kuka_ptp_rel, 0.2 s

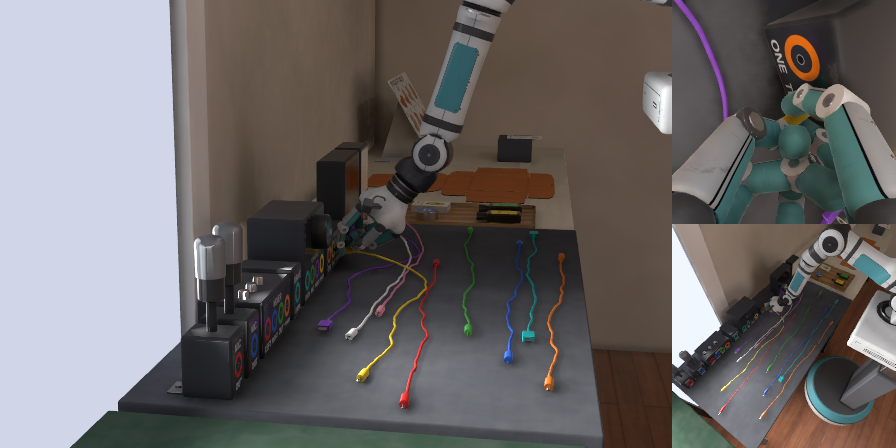R joints -7 63 99 11 -22 67, 708 59 36, 63 0 -78, 25 -95 19, 15, tips 0 14 125, 13 -7 145, 6 13 146, 15 -11 103, 22 8 80. Torso joints 813. Base. Camera 360 1984 519, 19 -96 -21, -98 -19 0

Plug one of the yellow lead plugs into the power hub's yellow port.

PTP_REL {A1 0.00, A2 -0.01, A3 -0.42, A4 0.20, A5 0.43, A6 -0.22}
GRIP(23.9)
